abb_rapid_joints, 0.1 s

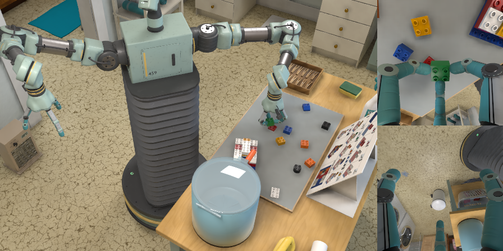R joints 7 114 8 109 -102 118 71, 321 -477 340, 0 0 -100, 0 100 0, 142, tips 0 -82 147, 71 41 147, -71 41 147. L joints 82 86 -94 125 -127 96 -56, 332 425 82, 1 0 -100, 39 -92 1, 30, tips 0 26 133, 21 -13 132, -16 -9 131. Torso joints 404. Base. Camera 1474 -262 1426, -66 18 -73, 28 96 -1
T_ROB_R: MoveAbsJ [6.9,114.1,8.1,108.7,-101.9,118.1,70.7], vmax, fine, tool0;
T_ROB_R: g_MoveTo 142.1;
T_ROB_R: Set_thumb [0.0,-81.8,146.7];
T_ROB_R: Set_index [70.7,40.7,146.7];
T_ROB_R: Set_middle [-70.7,40.7,146.7];
T_ROB_L: MoveAbsJ [82.3,85.5,-94.2,125.0,-126.9,95.8,-55.7], vmax, fine, tool0;
T_ROB_L: g_MoveTo 30.2;
T_ROB_L: Set_thumb [0.0,26.0,132.7];
T_ROB_L: Set_index [20.8,-13.3,132.4];
T_ROB_L: Set_middle [-16.1,-9.3,131.3];
Set_torso [404.1];
Set_base [0.0,0.0,0.0];

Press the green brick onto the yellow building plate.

T_ROB_R: MoveAbsJ [7.0,114.0,8.0,108.7,-102.0,118.1,70.7], vmax, fine, tool0;
T_ROB_L: MoveAbsJ [87.9,74.7,-97.4,128.4,-127.0,98.2,-54.7], vmax, fine, tool0;
T_ROB_L: g_MoveTo 15.4;
T_ROB_L: Set_thumb [0.0,19.0,128.7];
T_ROB_L: Set_index [12.9,-6.3,127.4];
T_ROB_L: Set_middle [-11.6,-7.2,129.3];
Set_base [-0.1,-0.1,0.0];
